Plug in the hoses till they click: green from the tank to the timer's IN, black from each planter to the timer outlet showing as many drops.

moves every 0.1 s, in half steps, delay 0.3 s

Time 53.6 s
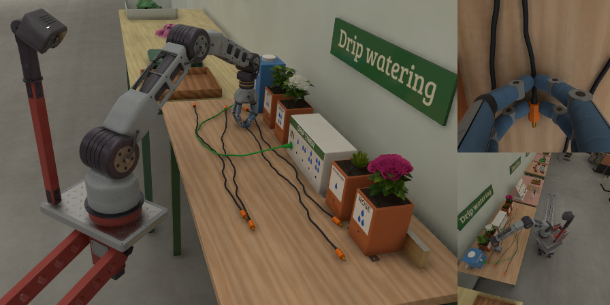C528 R522687677501600496404500473000t518494647i518507648m482513645r482488645e471590608

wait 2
R500494497
R504482495
R503468490502510499500
R503462488503520500500
R503460480503530500500
R505464477501536502500
R505464472503540500500
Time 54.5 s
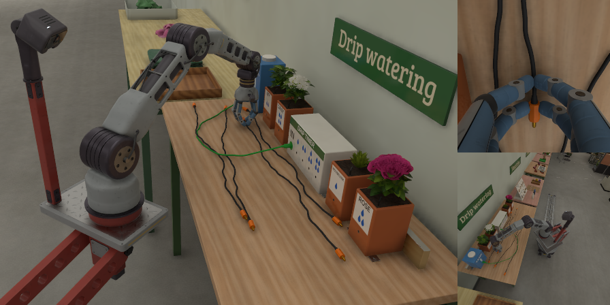C528 R523684676501600496403500475000t518494647i518507648m482512645r482488645e470589606

R506472471503540500500
R507476468502540499500
R507484468502540499500
R507488468503540500500
R507494468503540500500
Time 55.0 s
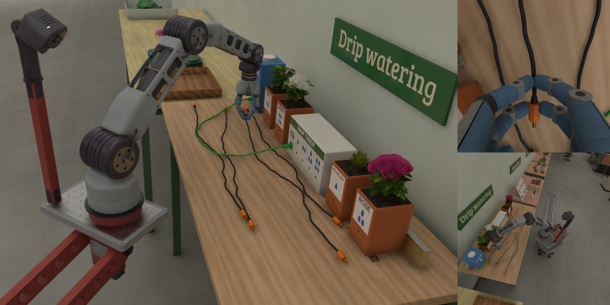C528 R524675670500600499400500505000t518494647i518507648m482512645r482488645e469581600

R507496468502540499500
R507498468502540499500
R507500468502540499500
R508502470502540499500
R509502471502540499500
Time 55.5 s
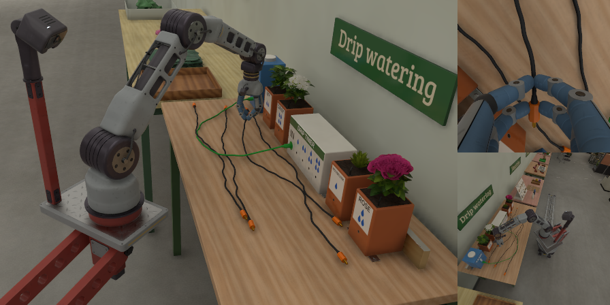C528 R525672662500600501408500539000t518494647i518507648m482512645r482488645e468576594

R512504472502540499500
R512508472500540497500
R513506471500540497500
R516510471500540497500
R519510472503540498500
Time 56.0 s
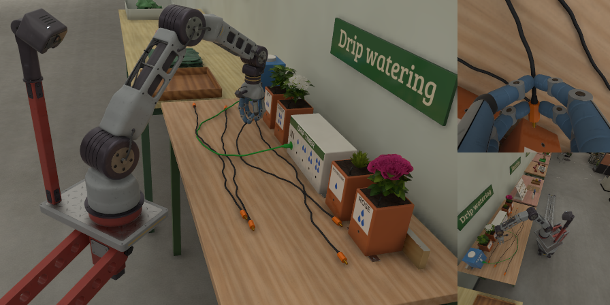C528 R527673654502600503427500569000t518494647i518507648m482512645r482488645e468572589

R521514470500540497500
R523514471500538497500
R525518473500534497500
R524518475502528499500
R522516479500516500500
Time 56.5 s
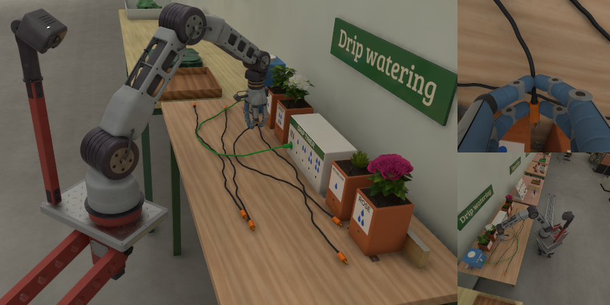C528 R531675647505600503455500589000t518494647i518507648m482512645r482488645e469570586

R520512483500506500500
R512506489
hold
hold
hold
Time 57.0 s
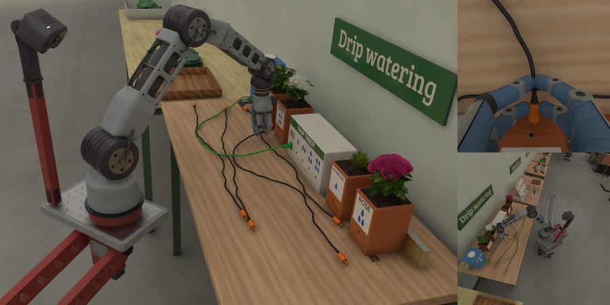C528 R537679641507600502474500596000t518494647i518507648m482512645r482488645e472572584

R501500502
R507500503
R510500503500498500500
R511498502
R508498501500498500500
R510500503
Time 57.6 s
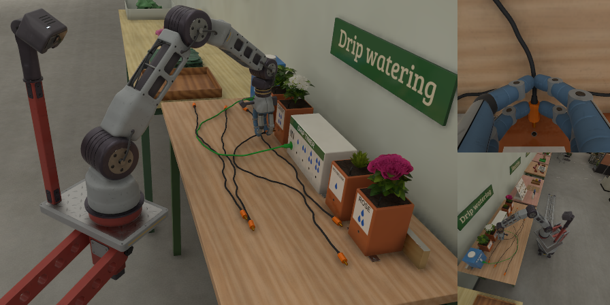C528 R539680641507600502474500596000t518494647i518507648m482512645r482488645e472572584

R510500503
R511500502
R511498502
R511498502
R510494503
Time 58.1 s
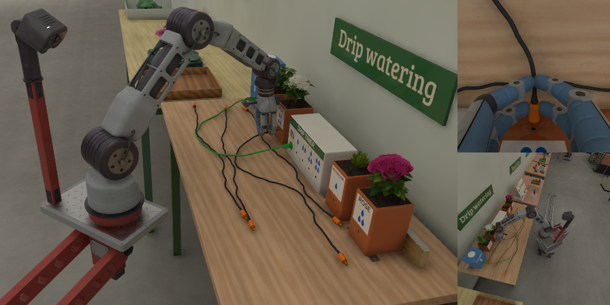C528 R541679641507600502472500596000t518494647i518507648m482512645r482488645e474573585

R510492503
R512492503
R512492503
R512492503
R515492504
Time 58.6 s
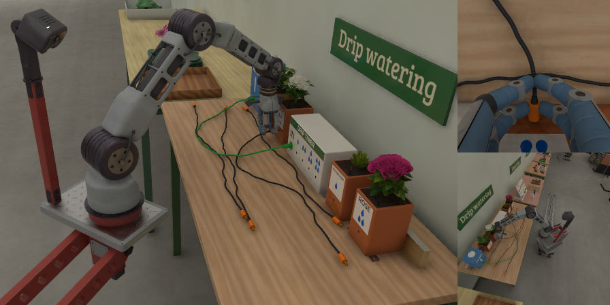C528 R543679642507600502472500596000t518494647i518507648m482512645r482488645e475574585

R516494506
R516496506
R515494504
hold
hold
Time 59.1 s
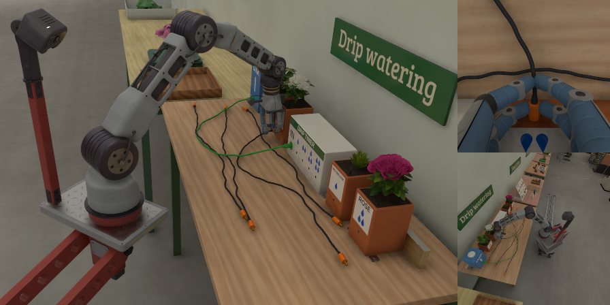C528 R545678642506600502473500596000t518494647i518507648m482512645r482488645e477576585

R507494503
R501494502
R497494500
R496494498
R496494498
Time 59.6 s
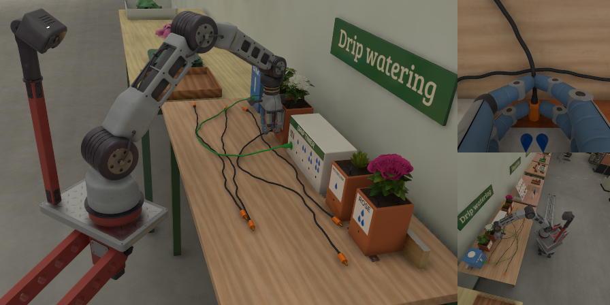C528 R545678642506600502472500596000t518494647i518507648m482513645r482488645e477576586

hold
R497496500
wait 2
Rt500528481i500458468m500462476r500537476
R500496500t500512491i500478485m500479489r500520489
Rt500491499i500504497m500500499r500498499
Rt500484500i500515499m500509501r500490501
Rt500483502i500517500m500510501r500489501
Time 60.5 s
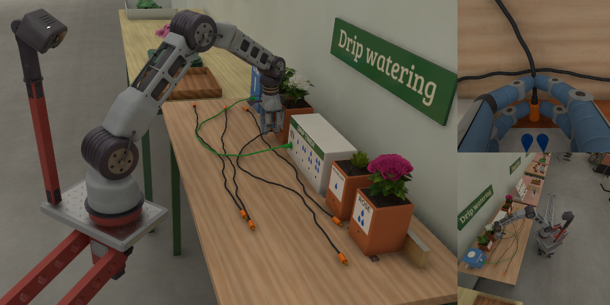C528 R545678642506600502473500596000t518494647i518507648m482513646r482488646e476575585

Rt500490501m500509501
Rt500498500i500505500m500503500r500497500
R497496502i500500501
R493490507i500499500m500499500r500501500
R484484519
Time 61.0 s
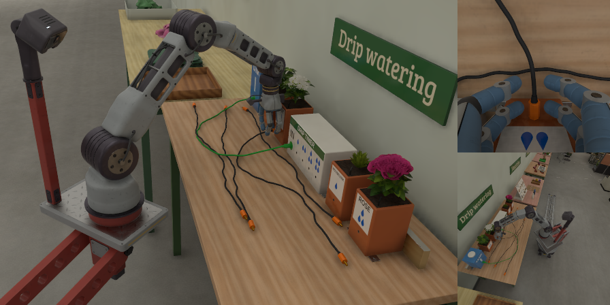C528 R545678642507600502472500596029t518477647i518522646m482522647r482478647e476575585

R476480535i500499500
R468480555
R465484574500500503500
R465492589498502504500
R468502599497504507500
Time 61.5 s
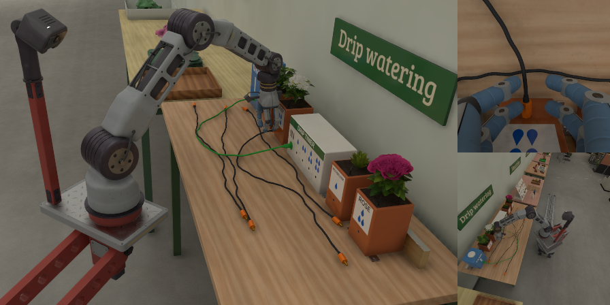C528 R542675646507600502473500596029t518478646i518522647m482522647r482478647e474574586

R474512602497504507500
R482524599499502506500
R488530587499502506500
R494532571
R498528553
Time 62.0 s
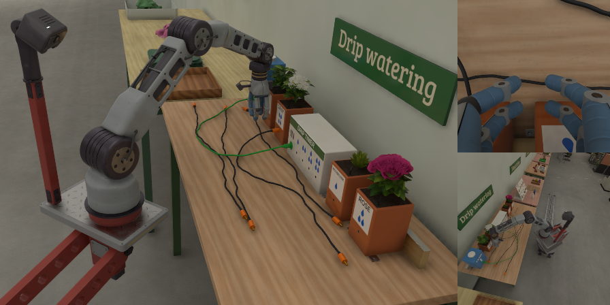C528 R534673668503600500475501597028t518478646i518522647m482522647r482478647e474584599

R501520536501500502500
R502514520
hold
hold
hold
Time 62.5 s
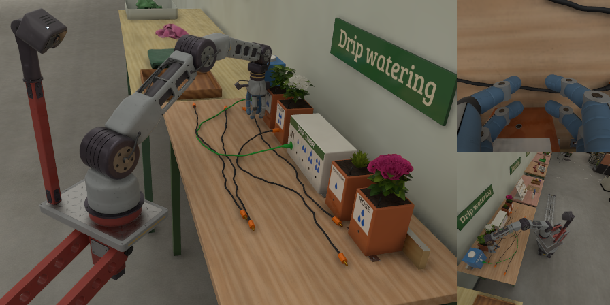C528 R533680684500600500475501597028t518478646i518522647m482522647r482478647e477600611

R499504498
R497512500
R497522500
R500528500
R503526500
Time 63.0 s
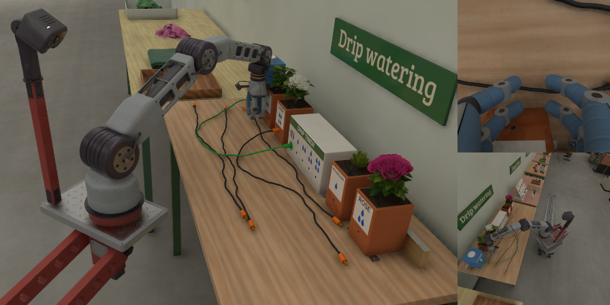C528 R533681685500600500475500597028t518478646i518522647m482522647r482478647e477601612

R503518500
R496508498
R491502494
R480502490
R472502485
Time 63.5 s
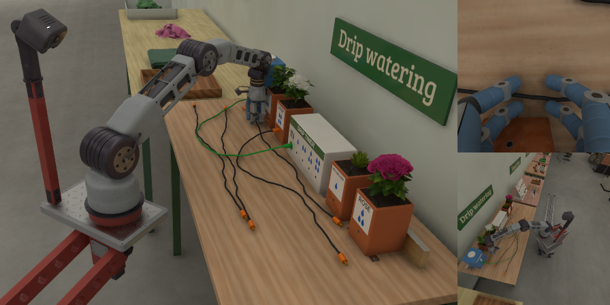C528 R533687685500600500475500597028t518478646i518522647m482522647r482478647e478603612

R464500481
R459500477
R457500477
R455500475
R457500477
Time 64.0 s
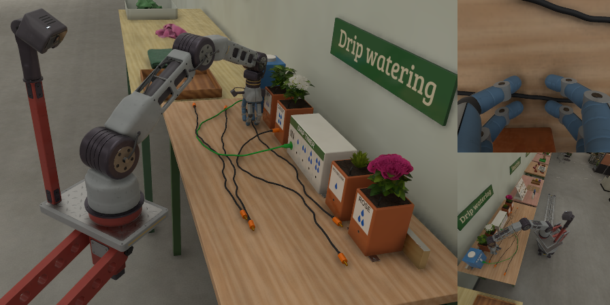C528 R528687683500600500475500597028t518478646i518522647m482522646r482478647e474597610

R457500477
R462500481
R468500483m500499500
R478502486
R484500492
